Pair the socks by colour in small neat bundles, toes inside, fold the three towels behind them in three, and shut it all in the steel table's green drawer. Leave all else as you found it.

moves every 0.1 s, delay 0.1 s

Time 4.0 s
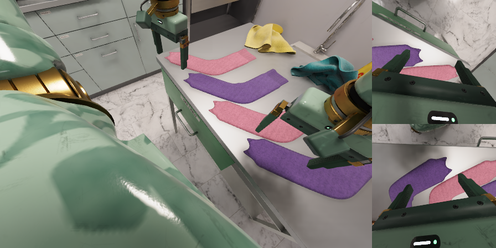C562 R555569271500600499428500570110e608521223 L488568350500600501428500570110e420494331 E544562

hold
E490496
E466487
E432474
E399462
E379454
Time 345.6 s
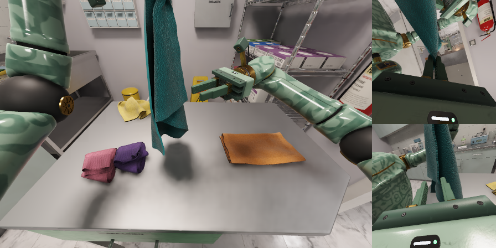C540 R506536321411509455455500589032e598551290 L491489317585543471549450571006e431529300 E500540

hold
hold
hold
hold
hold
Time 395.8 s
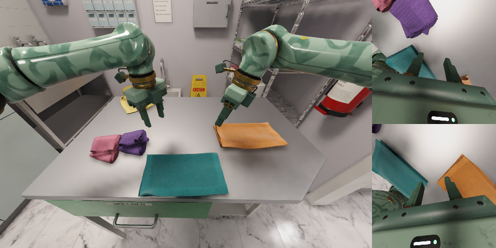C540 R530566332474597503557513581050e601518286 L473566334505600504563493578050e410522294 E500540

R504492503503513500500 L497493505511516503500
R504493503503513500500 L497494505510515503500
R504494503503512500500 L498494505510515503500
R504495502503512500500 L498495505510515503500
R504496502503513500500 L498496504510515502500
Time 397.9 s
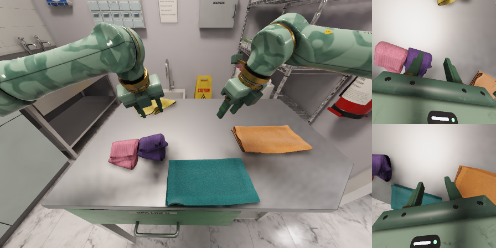C540 R534562335480595524587506550050e608516281 L471561339506593537593482530050e406529291 E500540

B518563498
B517560498
B515555499
B513547499
R501499499 B511537499
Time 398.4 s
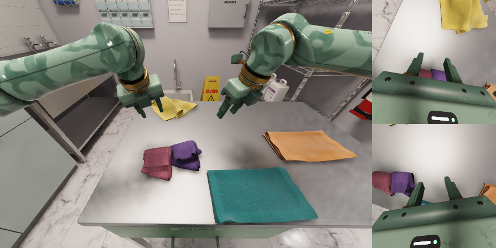C540 R534562335480595524587506550050e608516281 L471562339506593537593482530050e406529291 E500540

B507524499
B503512500
hold
hold
hold
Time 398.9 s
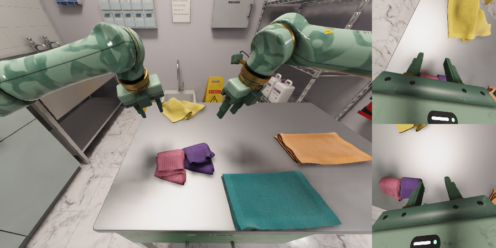C540 R534562335480595524587506550050e605516282 L471562339506593537593482530050e403529292 E500540

hold
hold
hold
R491503503502500500500 L496503510503502502500
R481507508503500501500 L492506522507504503500
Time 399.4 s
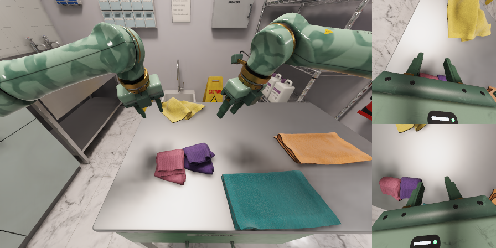C540 R533562335480595524587506550050e605516282 L471562340506593537594482530050e403529292 E500540

R472510513505500501500 L487510533510505504500
R467512515506500502500 L485511540512506505500
R464513516507500502500 L484512543513507506500
R464513516507500502500 L484512543514507507500
R467512515507500501500 L485511540513507506500
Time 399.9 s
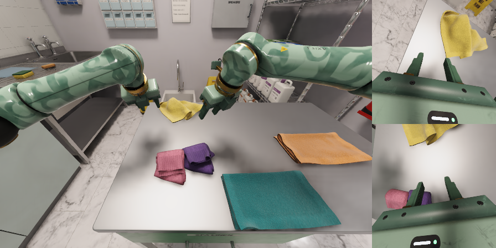C540 R518568342478592533586503550050e595519289 L464567359503585553598486517050e403538293 E500540

R470510513506500501500 L487509536512507505500
R476508510505500502500 L490506528510505504500
R482506508504500502500 L493505521508504503500
R491503504 L497502511
R497500501501500500500 L499500504
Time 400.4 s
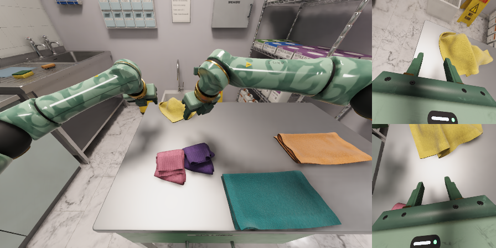C540 R505573348476588540586500550050e584522295 L459572374502575566599492506050e403547293 E500540

L500499500501500500500
L500499499
R499499500500501500500
R492499504500505500500 L497499499500500499500
R484500508500509500500 L495498499500501498500
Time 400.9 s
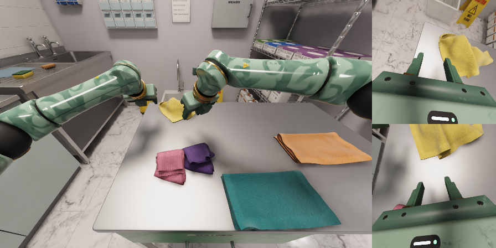C540 R504573349477588541587500549050e583522295 L458572375503574567599492505050e403547293 E500540

R477502512499513500500 L491498498499501496500
R474503515499516500497 L489497498499502495500
R475505516500518500500 L488497498499502495500
R478506516500518500500 L488496498499502495500
R482508516500518500500 L488496497499502495500
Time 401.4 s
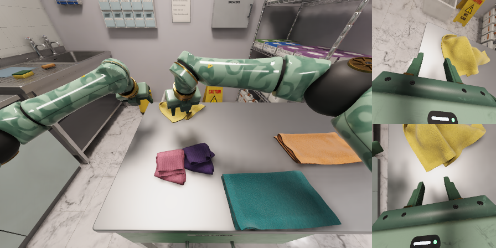C540 R493575356488589544597500524047e566522299 L453571374510575566599484503050e398548290 E500540

R485510516500518500500 L487496497500502495500
R488511516499519500500 L486496496499502495500
R491512516499519500497 L487496496499502495500
R494513515500518500500 L486495496499501495500
R497514515500516500500 L487495496499501495500
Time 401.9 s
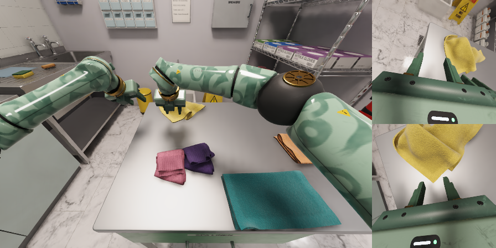C540 R486581365504590544600500491044e544527298 L447569373519574564597475500050e392549285 E500540

R500517514500511500500 L487495496499502495500
R502520512 L488496496498502495500
R503520510501501499500 L491496496498502496500
R503516508 L493496497499501497500
R502509503 L496498498
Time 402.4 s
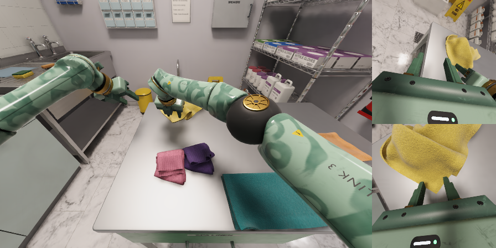C540 R486590371510590543598500478044e531536295 L440567371527574561595468498050e387549281 E500540

hold
hold
R500499500
hold
hold
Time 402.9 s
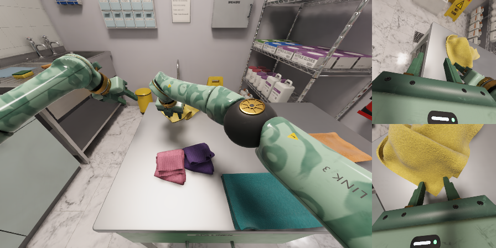C540 R486592372510590543598500478044e530538295 L440567371528574561594467498050e386549280 E500540

hold
R500500500
R500502500
R500503501 L500499499
R501503501
R501502501
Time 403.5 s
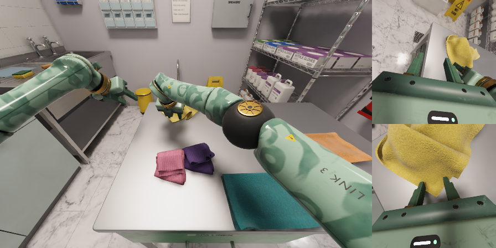C540 R486593373510590543598500478044e529539295 L440567371528574561594467498050e386549280 E500540

R501502501
R500502501
R501502501
R501503501
hold
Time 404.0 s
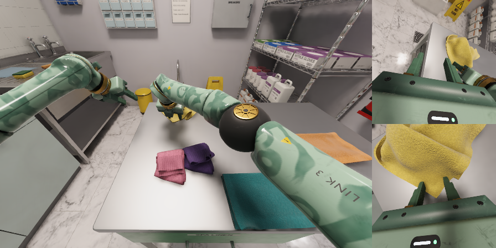C540 R487594373510590543598500478044e528540294 L440567371528574561594467498050e386549280 E500540

hold
R500502500500500500495
hold
R500503500
hold
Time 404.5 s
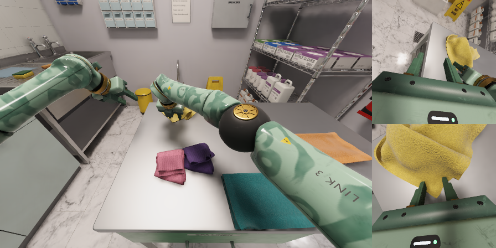C540 R487594374510590543598500478039e528540294 L440567371528574561594467498050e386549280 E500540

R501503500499500500495 L500499500
hold
R500503499500500500495
R500503499
R500503499500500500495
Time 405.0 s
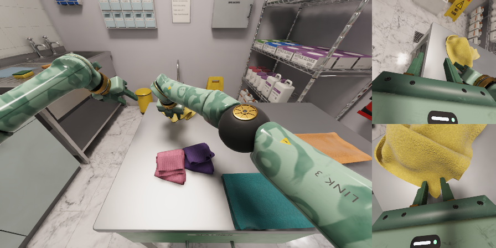C540 R487594374510590543598500478030e527540294 L440567371528574561594467498050e386549281 E500540

hold
R500504500499500500494
hold
R501503499499500500495
hold
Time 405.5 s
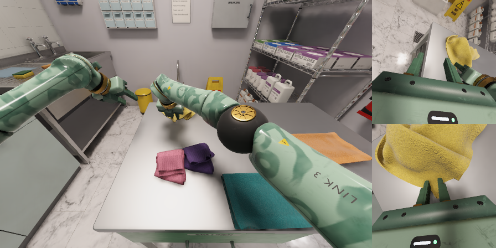C540 R487594374510590543598500478015e527540294 L440566371528574561594467498050e386549281 E500540

R501503500500500500493
R500504500500500500493
hold
R500503499
hold
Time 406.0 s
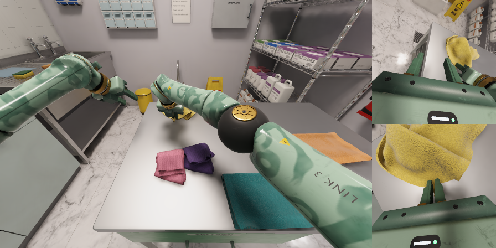C540 R487594374510590543598500478007e527540294 L440566371528574561594467498050e386549281 E500540

hold
R500504500
hold
R500503499
hold
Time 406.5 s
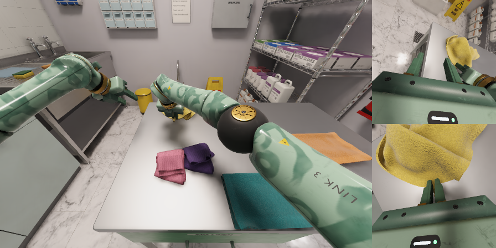C540 R487594374510590543598500478007e527540294 L440566371528574561594467498050e386549281 E500540

R500504499
hold
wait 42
R503500496499498501500 L503501499
R507496492499495503500 L506502499499501500500
R512491488500492505495 L510502498498501501500
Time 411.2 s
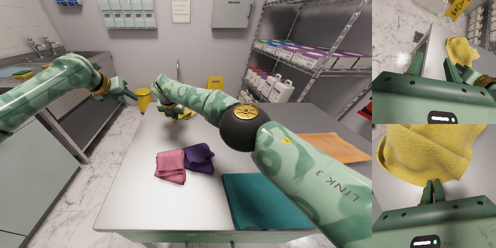C540 R487594373509590543598500479006e530539295 L440567371528574561594467498050e386549281 E500540

R514487485500491505500 L512502498497500501500
R515487484499490505500 L513502497498500501500
R515492485499491504500 L511502497498501500500
R510496491 L506501498499501500500
hold
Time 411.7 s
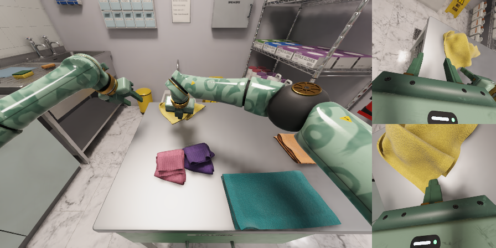C540 R494589367495590543600508494000e555532300 L445568370527577558595468498050e389549283 E500540

R500499499499500500500
R500500499
hold
R499498499500500500521
R490494500500503498500 L496499501501500500500
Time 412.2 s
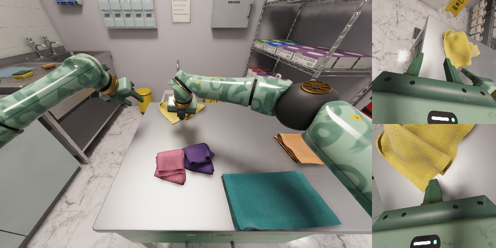C540 R495589366494590543600508495000e557532301 L446568370528577558595468498050e389549283 E500540

R481490501500507497540 L492498503
R476490503501510495536 L488497503502499499500
R479493505501512494510 L488496503503499499500
R487501507501509495500 L490497501
R496509509500505498500 L493498500
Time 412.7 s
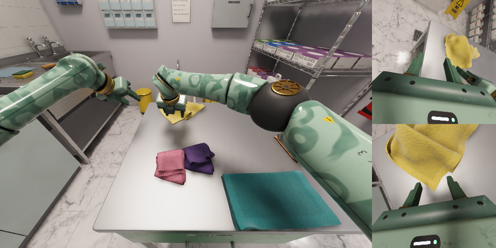C540 R486586367506590543598502482061e539531298 L442567371528575560594467497050e387549282 E500540

R502515511 L496498499
R504516510 L497498498
R502511506
hold
hold
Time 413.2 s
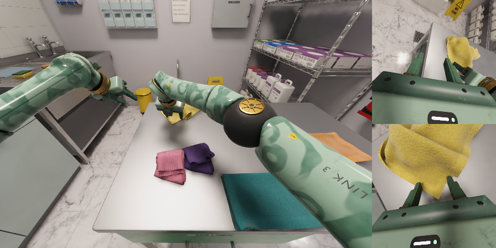C540 R486592372509590542598500478061e529538295 L439567371528575560594467497050e386549280 E500540

hold
hold
R500501500
R501502500
R501503501
R501502501
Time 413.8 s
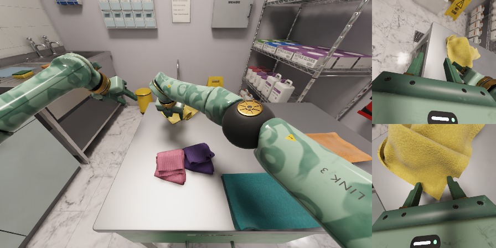C540 R486593372509590543598500478061e529538295 L439567371528575560594467497050e386549280 E500540

R500502501
R500502501
R500503501
R500503501
hold
